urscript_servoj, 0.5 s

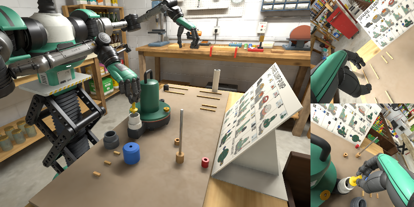R joints 77 40 -79 122 36 -99 90, 471 -88 992, 8 -2 -100, 96 -27 9, 0, tips 16 38 124, 24 57 126, 6 49 125, -10 43 56, -22 42 51. L joints 101 72 -81 98 81 -70 22, 549 345 1125, 1 -1 -100, -100 10 -1, 49, tips 16 -15 124, 24 -79 125, 6 -79 125, -10 -40 66, -21 -39 60. Torso joints 291. Base. Camera 793 -582 1254, -38 82 -43, 91 41 -3
servoj([1.3430, 0.6953, -1.3753, 2.1277, 0.6307, -1.7291, 1.5703]) # right
rq_move(254) # right
set_thumb([0.016, 0.038, 0.124]) # right
set_index([0.024, 0.057, 0.126]) # right
set_middle([0.006, 0.049, 0.125]) # right
set_ring([-0.010, 0.043, 0.056]) # right
set_little([-0.022, 0.042, 0.051]) # right
servoj([1.7713, 1.2534, -1.4152, 1.7151, 1.4117, -1.2215, 0.3906]) # left
rq_move(124) # left
set_thumb([0.016, -0.015, 0.124]) # left
set_index([0.024, -0.079, 0.125]) # left
set_middle([0.006, -0.079, 0.125]) # left
set_ring([-0.010, -0.040, 0.066]) # left
set_little([-0.021, -0.039, 0.060]) # left
set_torso([0.291])
set_base([0.000, 0.000, 0.0000])

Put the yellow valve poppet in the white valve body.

servoj([1.3072, 0.7318, -1.3895, 2.1668, 0.5697, -1.6768, 1.6064]) # right
rq_move(255) # right
set_thumb([0.017, 0.047, 0.122]) # right
set_index([0.022, 0.048, 0.122]) # right
set_middle([0.007, 0.049, 0.125]) # right
set_little([-0.021, 0.041, 0.051]) # right
servoj([1.7706, 1.2533, -1.4152, 1.7138, 1.4122, -1.2208, 0.3894]) # left
set_thumb([0.016, -0.014, 0.124]) # left
set_index([0.023, -0.079, 0.125]) # left
set_ring([-0.010, -0.041, 0.065]) # left
set_base([0.000, 0.000, 0.0001])
